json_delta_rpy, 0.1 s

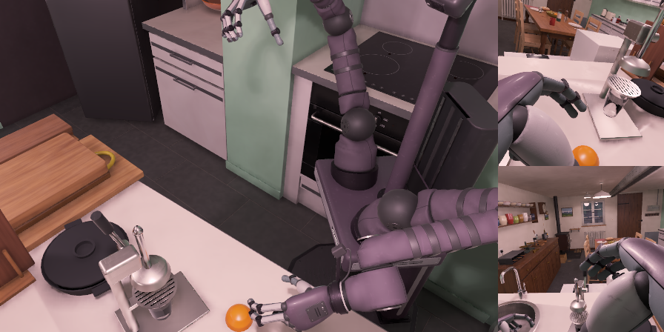R 426 -31 561, -13 76 -64, 80 46 38, 114, tips 15 -24 137, 21 109 141, 4 109 141, -13 110 136, -28 111 118. L 436 404 161, 51 -61 -61, -79 -61 -5, 87, tips 15 9 139, 23 -93 141, 6 -93 141, -9 -32 70, -22 -32 62. Camera 525 845 953, -6 -74 -68, -100 8 1

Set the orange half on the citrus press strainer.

{"right": {"position": {"x": 0.3, "y": 0.3, "z": -0.1}}, "left": {"position": {"x": 9.4, "y": 2.5, "z": -18.3}, "rotation": {"roll": 0.2, "pitch": 0.0, "yaw": 0.8}}}
